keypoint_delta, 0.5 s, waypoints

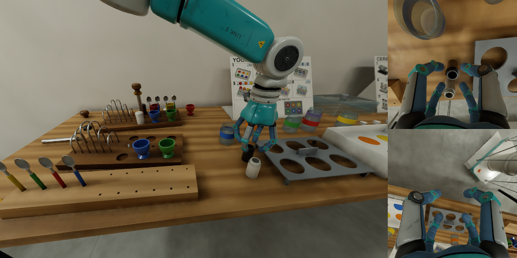R 400 93 73, 0 100 1, -92 -1 39, 59, tips 0 -36 123, 36 0 123, 0 36 123, -36 0 123. L 160 223 305, -1 100 1, 69 0 72, 46, tips 0 30 123, 30 0 123, 0 -30 123, -29 0 123. Base. Head 24 30. Camera 284, 0 50 86, 100 0 0

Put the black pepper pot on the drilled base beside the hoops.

R500500500504500498496500502t500500500i500500500m500500500r500500500 L500523500484501483518501518t500487497i483500495m500517495r517500495 B500500500 E500500
